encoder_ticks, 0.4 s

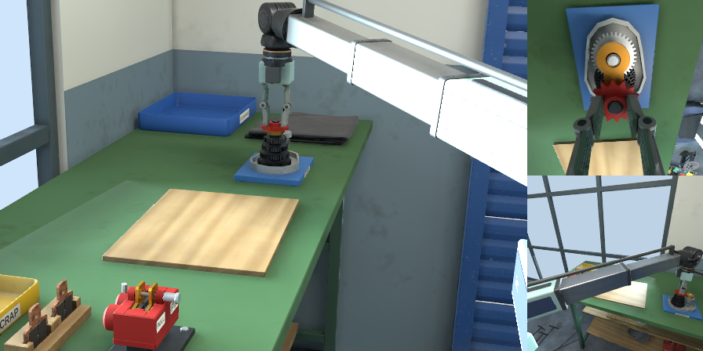R joints 51 96 241 242 0 -96 39, 637 -732 952, 0 0 -100, -100 0 0, 28. Torso joints 583. Base. Camera 283 982 1350, 21 -93 -29, -97 -22 2
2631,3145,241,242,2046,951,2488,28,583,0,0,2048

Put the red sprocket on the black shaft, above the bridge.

2631,3145,241,242,2046,952,2488,45,583,0,0,2048
